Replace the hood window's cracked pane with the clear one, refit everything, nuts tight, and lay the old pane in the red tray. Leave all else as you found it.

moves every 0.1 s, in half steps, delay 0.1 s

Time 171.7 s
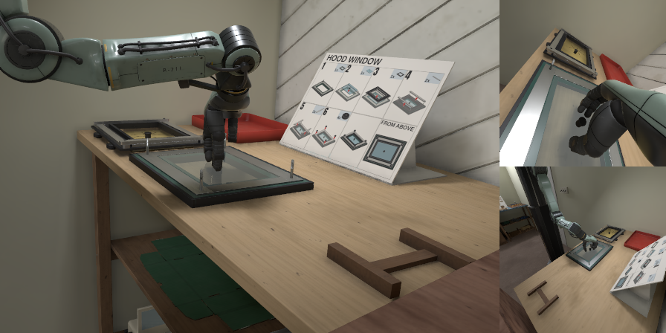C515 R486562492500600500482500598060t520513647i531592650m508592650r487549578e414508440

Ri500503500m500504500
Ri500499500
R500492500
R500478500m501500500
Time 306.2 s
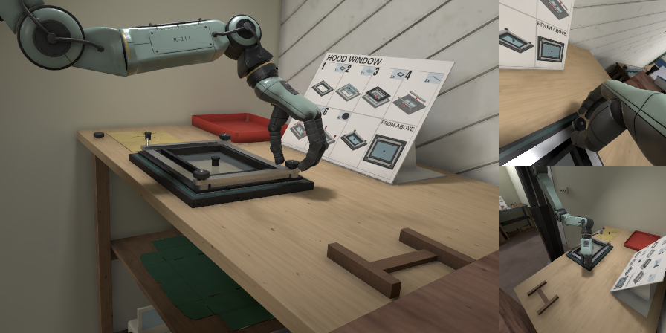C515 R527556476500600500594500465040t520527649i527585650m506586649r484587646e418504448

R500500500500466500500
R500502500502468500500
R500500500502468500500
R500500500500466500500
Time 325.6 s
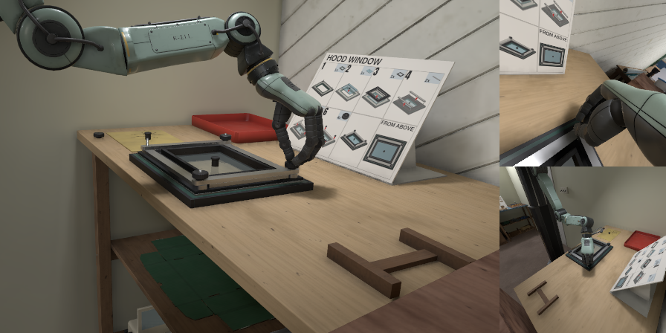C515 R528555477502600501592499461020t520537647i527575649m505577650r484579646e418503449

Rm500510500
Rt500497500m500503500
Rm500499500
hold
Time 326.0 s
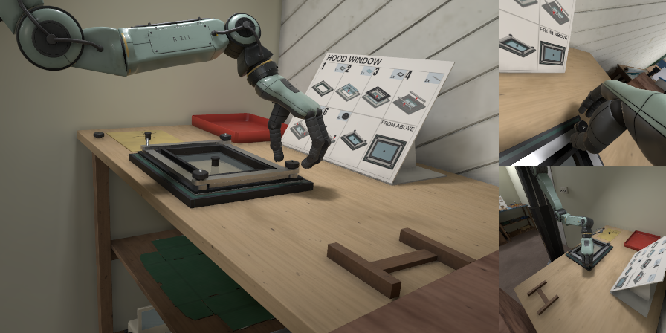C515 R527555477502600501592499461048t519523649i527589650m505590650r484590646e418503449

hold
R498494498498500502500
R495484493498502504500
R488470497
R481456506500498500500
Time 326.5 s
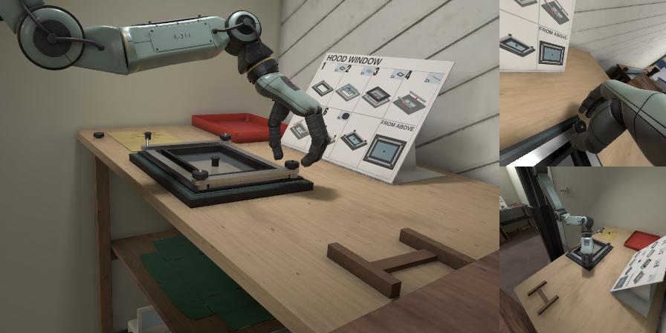C515 R527553477500600500592500460047t519523649i527589650m505590650r484590646e419503450

R463458524498492500500
R441478542498486500500
R424496555500482502500
R415502562500480502500
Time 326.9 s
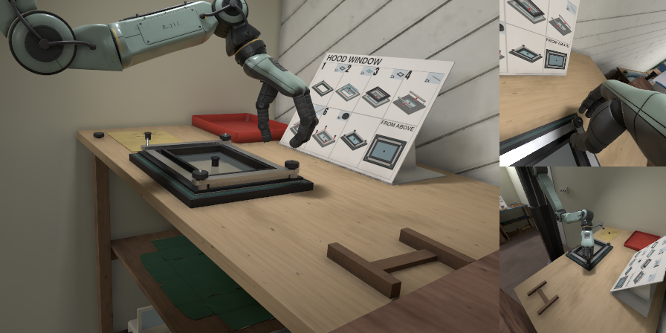C515 R517546483501600500594499467047t519523649i527589650m505589650r484590646e410508450

R413502561500478502500
R415502562500478502500
R415502562500480502500
R415502562500480502500
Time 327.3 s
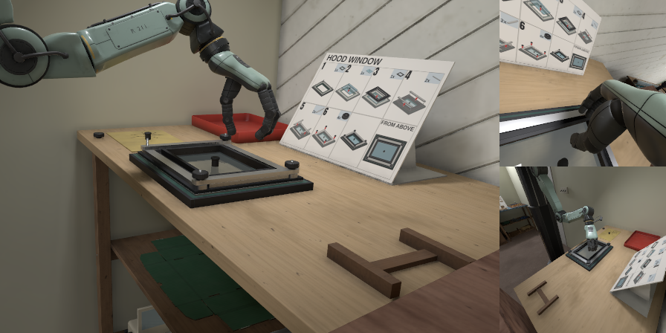C515 R500545495501600500598499481047t519523649i527589650m505589650r484590646e401512450

R413502561500480502500
R413502559502480502500
R415502560502480502500
R415502562500478502500
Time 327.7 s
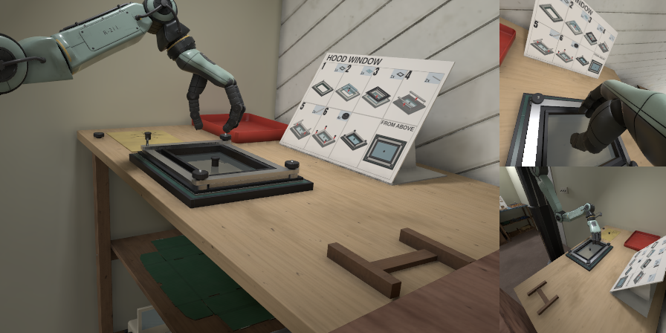C515 R481546509501600500600499496047t519523649i527589650m505589650r484590646e391515449

R415500562500478502500
R415500562502480502500
R413502561502480502500
R413502561500480500500
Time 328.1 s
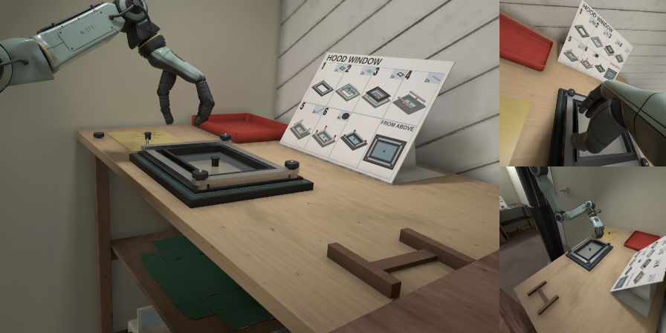C515 R462546522501600500599499512047t519523649i527589650m505589650r484590646e384516449

R415500560500480500500
R415500562502480502500
R415502562502480502500
R415502562500478502500
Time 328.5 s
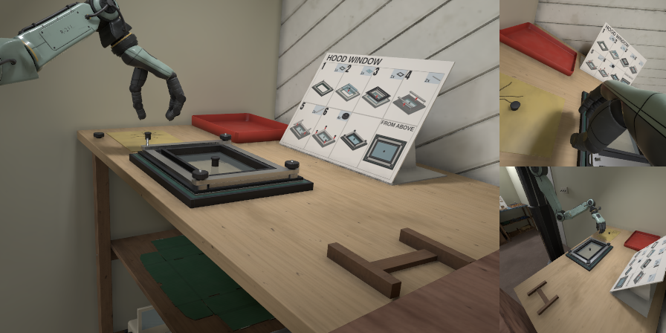C515 R443546536501600500596499527047t519523649i527589650m505589650r484590646e379517451

R415500562500478502500
R415500562500480502500
R415500560502480502500
R415500560502480502500
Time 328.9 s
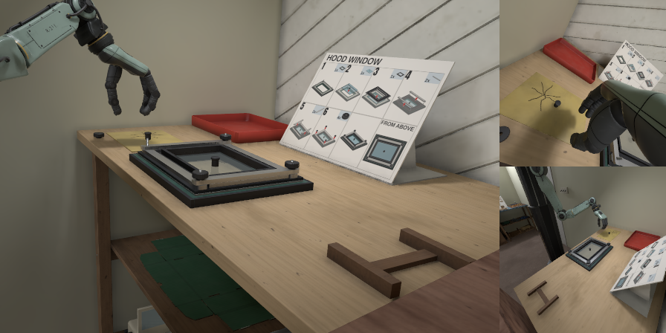C515 R424546550501600499591499542047t519523649i527589650m505589650r484590646e375516455

R417502560502480502500
R420510558500478502500
R430526551500480502500
R450552535502488500500
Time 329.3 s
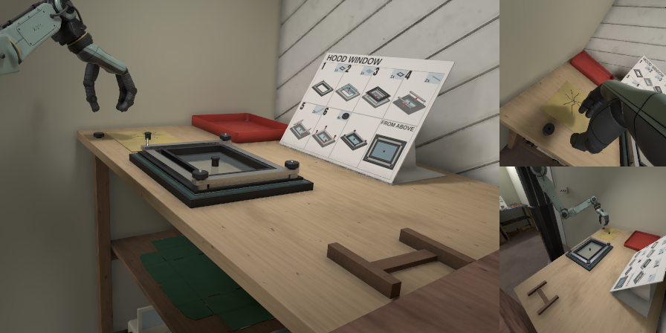C515 R406547563501600499583500556047t519523649i527589650m505589650r484590646e372514461

R472560521
R489552507502498502500
R498534500
R500516498
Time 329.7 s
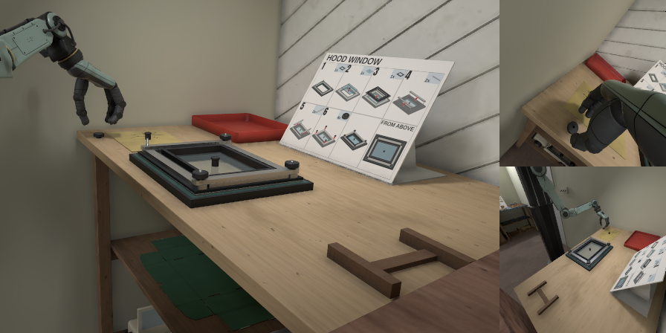C515 R398558569500600499580500561047t519523649i527589650m505589650r484590646e370514463

hold
hold
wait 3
R502498498
hold
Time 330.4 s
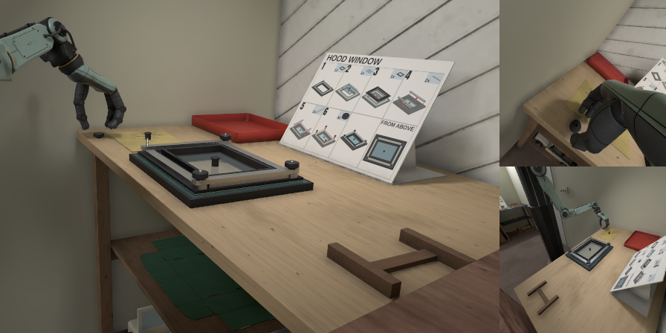C515 R398560569500600500579500561047t519523649i527589650m505589650r484590646e370514462

hold
hold
R502514502t500504500i500495500m500497500r500496500
R502526504t500505500i500494500m500495500r500495500
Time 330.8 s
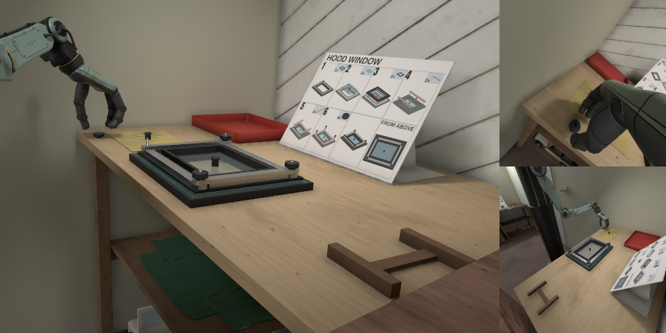C515 R398560569500600500579500561047t519523649i527589650m505589650r484590646e370514462

R502530504t500505500i500494500m500495500r500495500
R502526504t500505500i500493500m500495500r500494500
R500516502t500504500i500493500m500495500r500494500
Rt500504500i500493500m500495500r500494500
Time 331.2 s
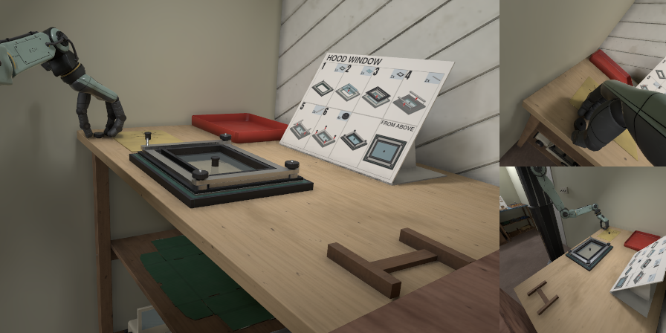C515 R399566570500600500580500561032t520530649i527579651m505582650r484581646e370514462

Rt500504500i500493499m500495500r500494500
Rt500505500i500492499m500495500r500494500
Rt500505500i500493500m500495500r500494500
Rt500500499i500499500m500495500r500494500
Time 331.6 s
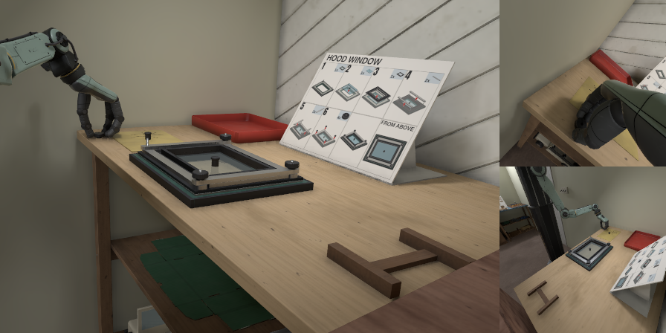C515 R399566570500600500580500561023t519533649i527573651m505576650r484574646e370514462

Rt500500499i500500499m500495500r500494500
R500500498m500495500r500494500
R500486498t500505499i500495499m500500499r500497500
R502464498t501510499i500493499m500500499
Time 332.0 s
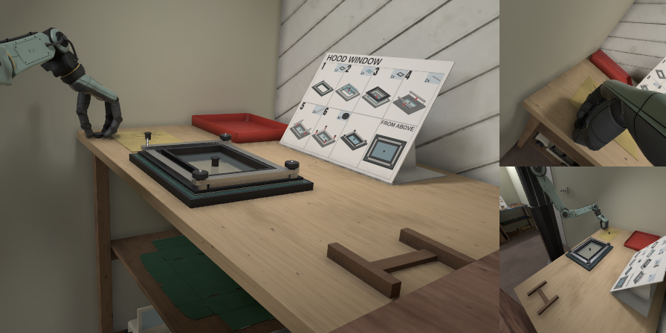C515 R399565570500600500580500561023t519531649i527573650m505572650r484567646e370514462

R507436493t500509499i500495499
R514418483500498500500
R523428470498488500500i499495498
R530450459498478500500i499494498m500498499
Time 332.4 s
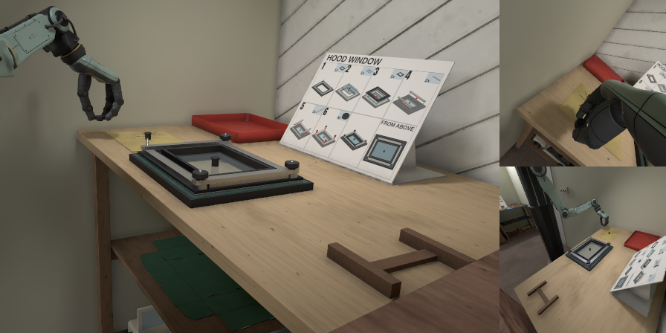C515 R402550566500600500577500564021t519533649i528573650m505574650r484567646e371515460

R540472448500470500500t501508498
R546484440500466500500t501509498
R553494435500466500500i500493498
R555498431498464500500
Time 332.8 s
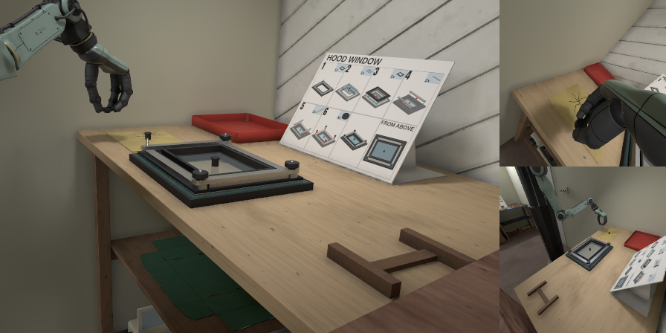C515 R410546555500600500562499579021t519533649i527572650m505574650r484567646e373517452

R555500431498464500500
R555500431500466500500
R556502429500466500500
R556500429498464500500
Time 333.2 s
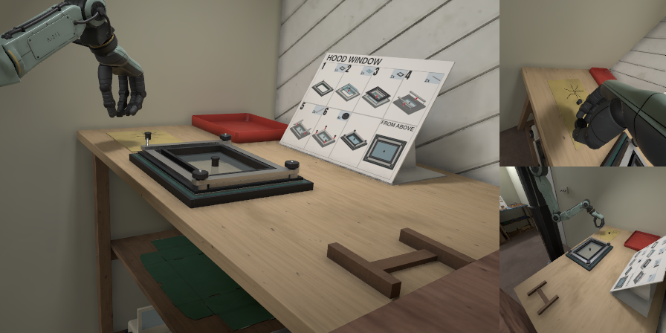C515 R424546537500600501535499594021t519533649i528572650m505574650r484567646e375519439

R554500429498464500500
R555500431498466500500
R555500431498466500500
R555500431498466502500
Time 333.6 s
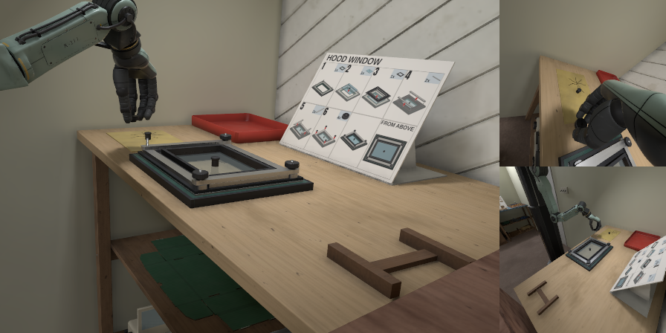C515 R436546522501600501508499600021t519533649i528572650m505574650r484567646e378519437

R551504437498466502500
R544508446498470500500
R528518467498482500500
R512524485
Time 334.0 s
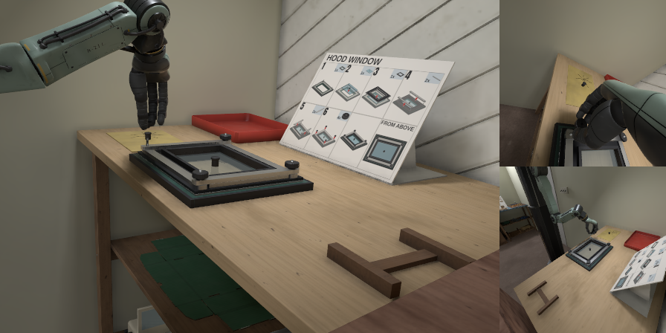C515 R445547510500600501488499599021t519533649i528572650m505574650r484567646e384518437

R502516496t502507499i499494499
Rt502506499
hold
Rt501506499m500499500
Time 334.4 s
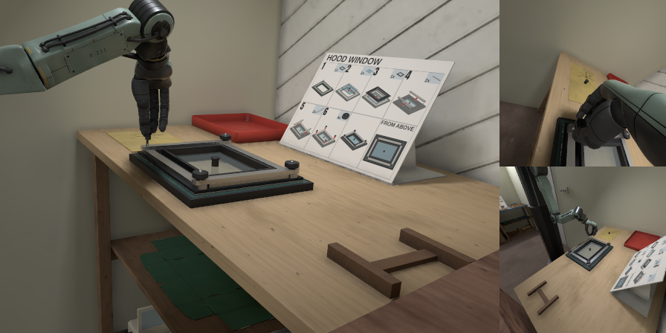C515 R445550509500600500487500599021t520533649i527572651m505573649r484567646e384518437

R500502500
R498506500
R498510500498500500500
R500510502
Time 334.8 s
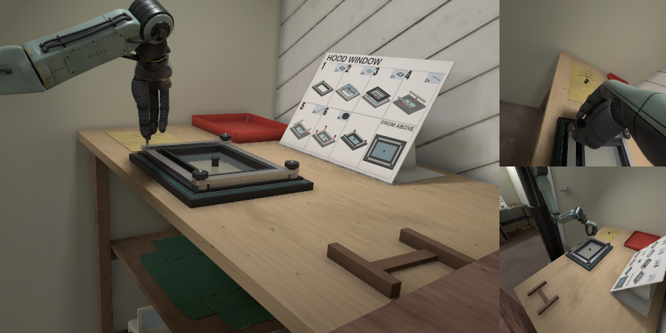C515 R445551509500600500487500599022t520532649i527572651m505573650r484567646e384518437

R502506502
R500504502
R496502500t500507499
R496502498
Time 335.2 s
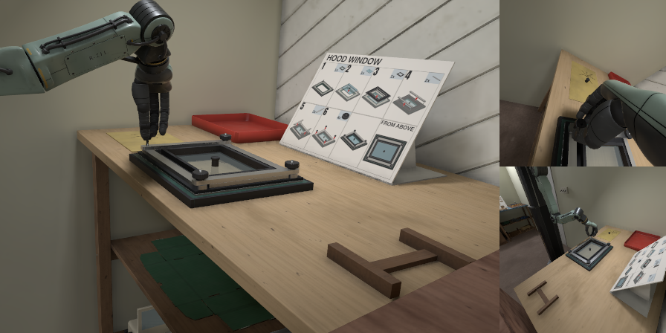C515 R445552510500600499487501599022t520532649i527572651m505573650r484567646e384518437

R500502496
hold
R504502500
R502506500
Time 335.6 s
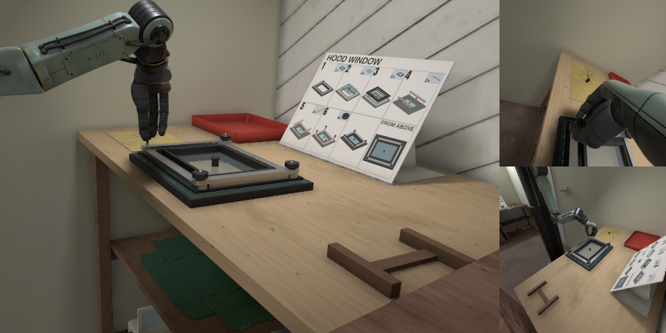C515 R445552509500600499487501599021t519533649i527572651m505574650r484567646e384518437

R500508500t500507498
Ri500494498
hold
hold
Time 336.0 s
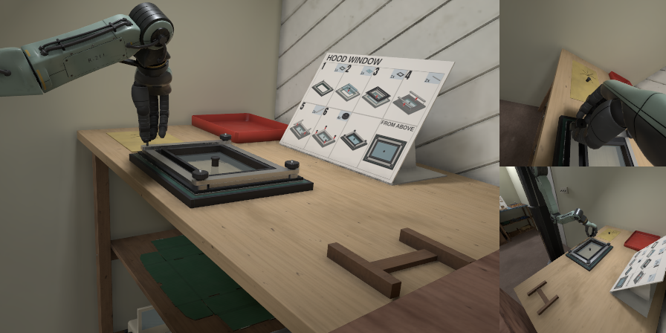C515 R445553509500600499487501599021t519533649i527572651m505574650r484567646e384518437

Rt501506499
R500502500t501505499i500496499
R500506500t500502500i500499500m500499500
R500512500t500499500i500501500m500501500
R500510500r500501500
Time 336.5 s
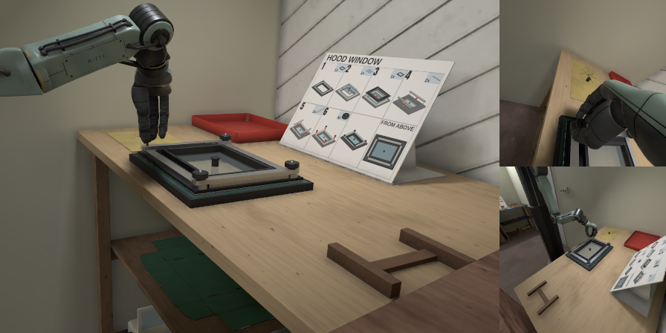C515 R445554509500600499487501599022t519532649i527573651m505574650r484567646e383519437

R500506500t500499500i500501500m500501500r500502500
Rt500499500i500501500m500502500r500502500
R504500502t500497500i500503500m500504500r500504500
R525498515499500506500t500494500i500509499m500508500r500508500
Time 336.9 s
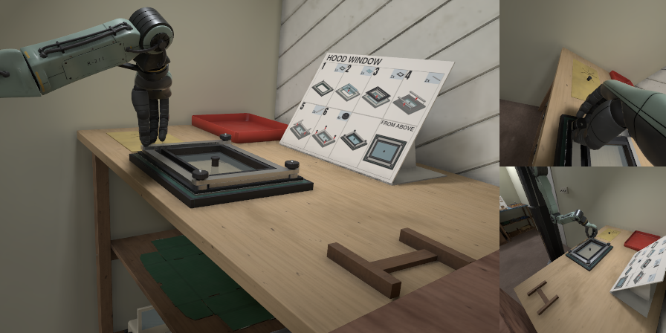C515 R445556509500600499487501599025t519531649i528574651m505575650r484569646e383519437

R540498526499500510500t500493500i500512499m500509500r500511500
R504498519i500509500r500512500
R451500503500500502500t501499500i500504500r500511500
R425498486t501501500
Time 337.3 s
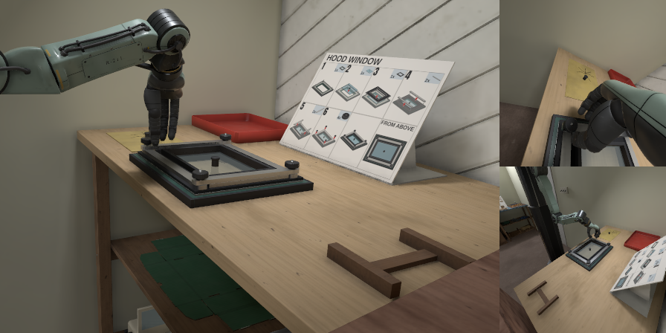C515 R447556513495600499487501599045t517522649i528586650m505585650r484582646e386518439

R426498472t505506500r500503500
R454500459t502505499
R491502455
R535502473
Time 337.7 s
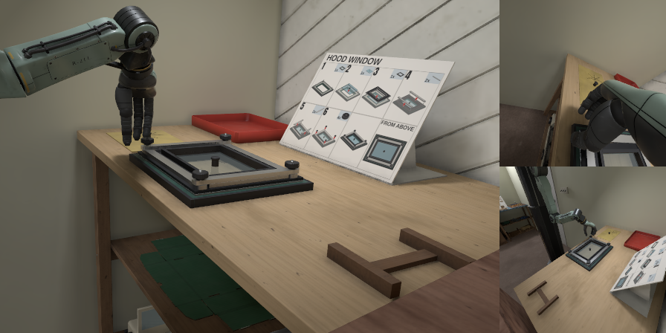C515 R435555508496600499487501599041t520526649i528586650m505585650r484586646e377520433

R570500499
R585500513r500495499
R583502519r500497499
R547500531
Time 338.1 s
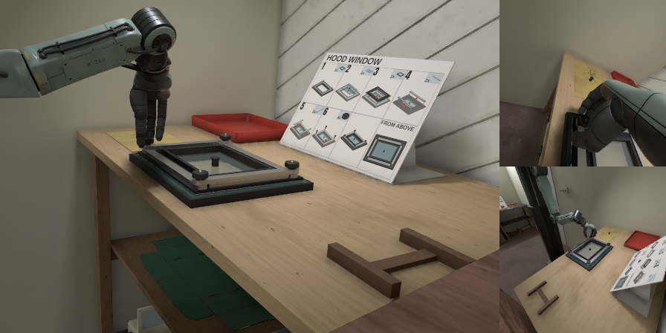C515 R448555507495600499486500599042t520527648i528590651m505587650r484587646e389517438

R504498543i499497499
R460498534
R433500511
R425500488
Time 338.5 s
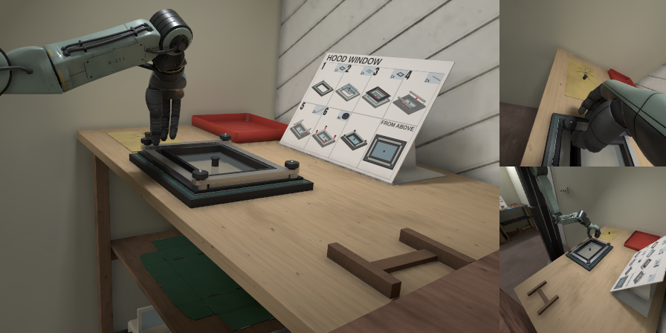C515 R447555513495600498487501599044t516523648i527585649m505586650r484586645e386518439

R430500473
R456500459t502504500
R489502455r500501500
R535502473
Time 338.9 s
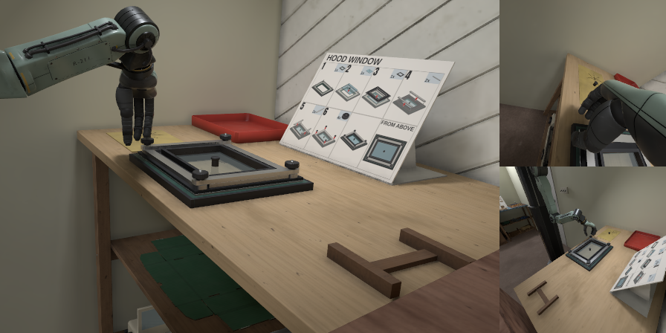C515 R435555506496600499487500599040t520527648i527585649m505586650r484586645e376520432

R570500499
R587502513r500495500
R583502519r500497500
R547500531t499499500i500498500m500496499
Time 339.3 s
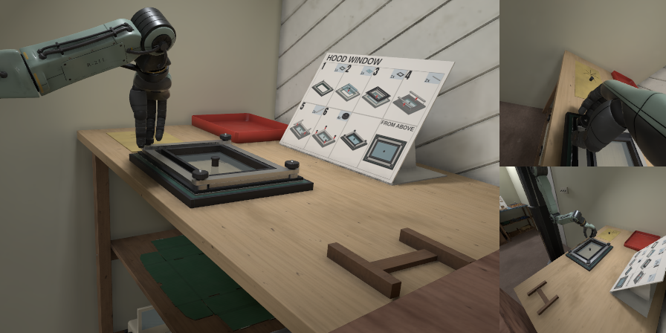C515 R446556506495600499486500599042t520527648i527588650m505589651r484587645e385518437

R503498545i500497500m500499499
R460498534
R433500509m500501500
R427500486t501501500
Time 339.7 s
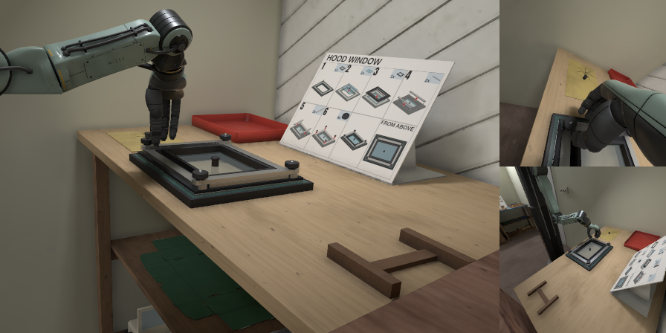C515 R447556513495600498487501599044t515523649i527586650m505585649r484586646e386518439

R430500473t506507500
R456500461
R488500457t501501500
R535502473
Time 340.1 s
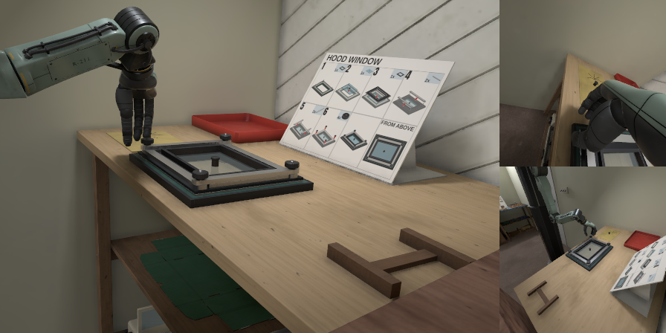C515 R435555508496600499487501599040t520527649i527585650m505586650r484586646e377520433

R571502497
R587502511
R583500519m500495499
R549498533
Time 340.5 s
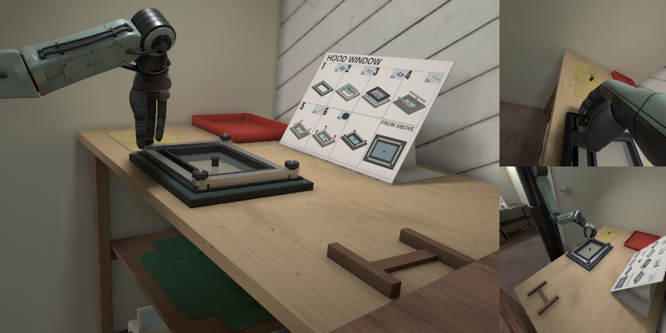C515 R446556506495600499486500599043t520527649i528588650m505589650r484587646e385518437

R503498545
R461500532
R433500509
R425500488
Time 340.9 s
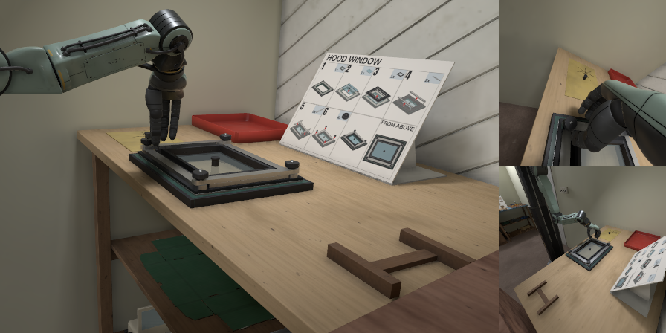C515 R449556513495600498486501599041t519526649i527586650m505585650r484586646e389517440

R430500475t505507500
R458500461
R489500455t500501500
R533502473
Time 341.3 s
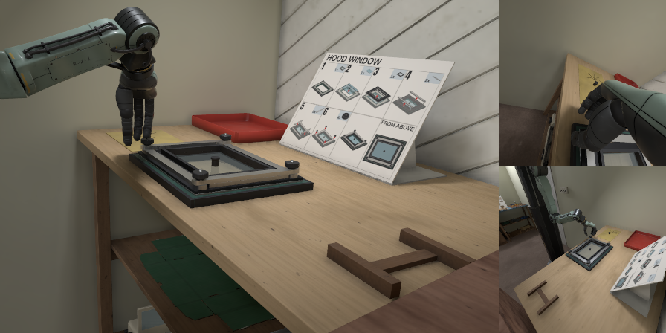C515 R435555508496600499487501599040t520527649i527586650m505585650r484586646e377520433

R570502499
R587502511
R583500519
R549500533
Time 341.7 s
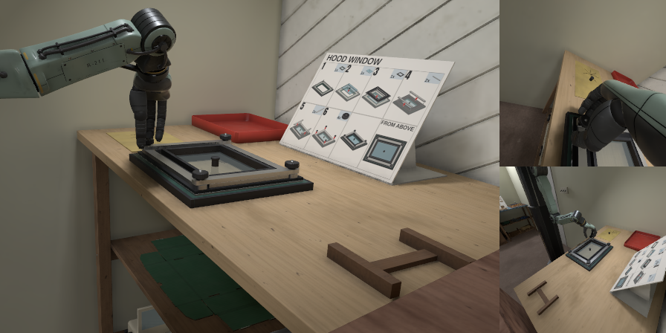C515 R448556506495600499486500599042t520527649i528590650m505587650r484586646e389517438

R504498543
R461498532
R433500511
R427500488
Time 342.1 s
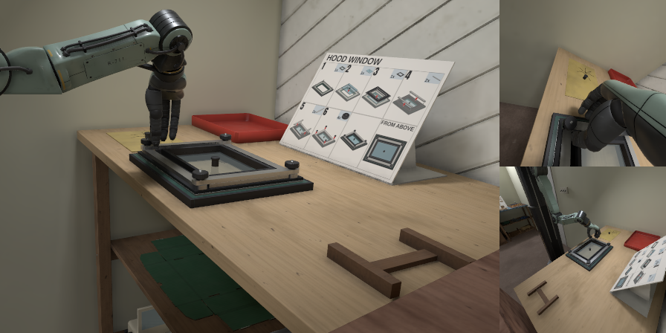C515 R449556513495600498486501599040t519526649i527586650m505585650r484586646e389517440

R430500475t506507499
R456500461
R489502455t501501500
R535502473
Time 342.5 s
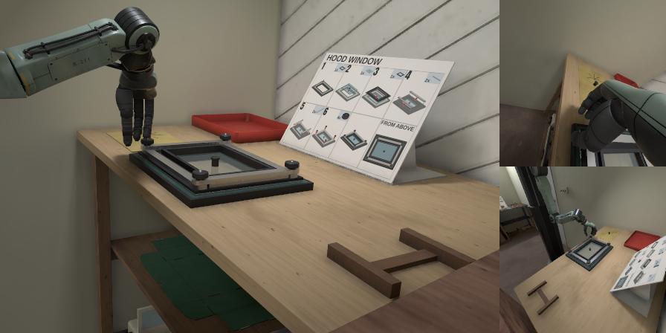C515 R435556506496600499487500599039t520527648i527586650m505585650r484586646e376520432

R571500497
R587500511
R583500519t499500500
R547500533
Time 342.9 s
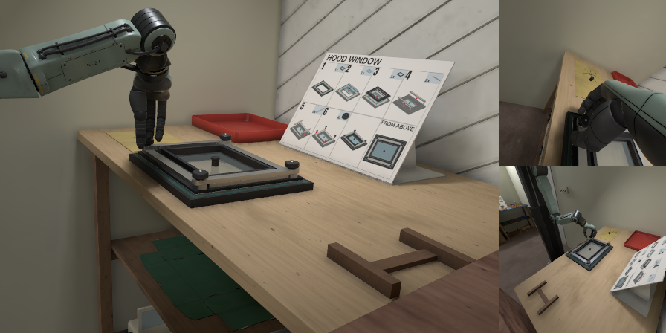C515 R448556506495600499486500599042t520527649i528590650m506587650r484586646e389517438

R503500545
R461498532
R433498509
R427500488
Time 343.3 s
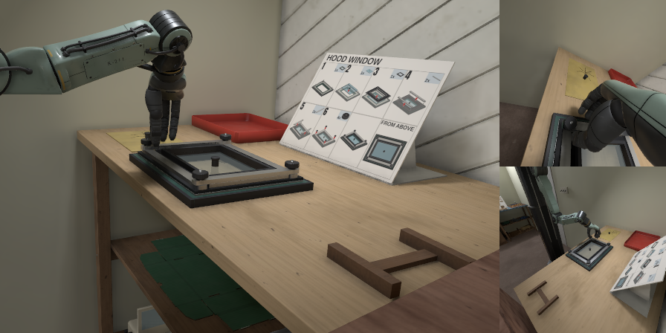C515 R448556513495600498486501599041t518526649i527586650m505585650r484586646e389517440

R430500475t506507500
R458500461
R489502455t501501500
R533502473
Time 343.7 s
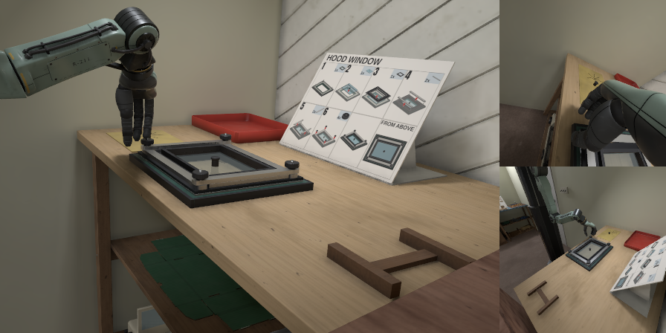C515 R435556506496600499487500599039t520527649i527586650m505585650r484586646e376520432

R570500499t500499500
R589502511
R579502516
R524500517501502494500
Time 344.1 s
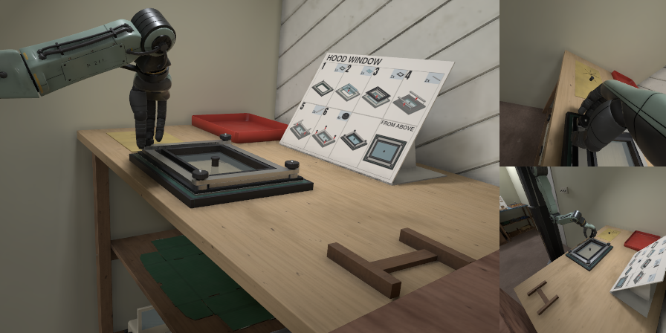C515 R446556506495600499486500599043t520527649i528588650m506589650r484587646e385518437

R468498515501502488500i499496500
R461498510501500490500
R483498506
hold
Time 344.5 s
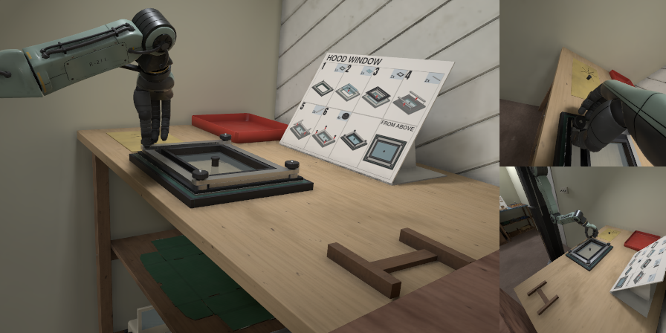C515 R445556509500600500487500599040t520527649i527585650m505585650r484586646e383519436

hold
hold
hold
R496498500
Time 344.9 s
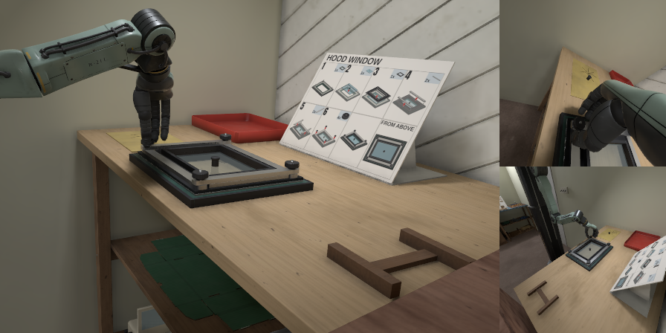C515 R446556509500600500486500599040t520527649i527585650m505585650r484586646e383519437

R496500502
hold
R500500500
hold
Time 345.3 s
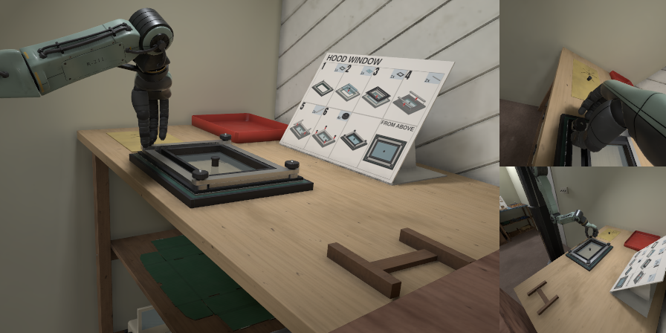C515 R445556509500600500486500599040t520527649i527585650m505585650r484586646e383519436

hold
R524500517499500506500
R539500528499500512500
R502500520
